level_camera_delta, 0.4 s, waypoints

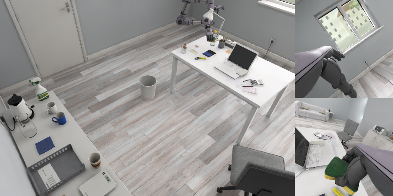R 758 1326 2390, 30 95 -1, 1 -1 -100, 43, tips 16 12 125, 23 70 126, 5 69 126, -12 65 122, -32 64 110. L 1039 1313 3146, 51 83 23, -72 55 -42, 96, tips 15 12 123, 26 -105 124, 5 -106 125, -16 -106 122, -40 -102 103. Base. Camera 2336, 0 69 72, 100 0 0

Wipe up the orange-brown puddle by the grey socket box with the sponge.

R500500500500500500485t499508499i500496499m500498499r500497499l501499500 Lt500500500m500500500 B513497556
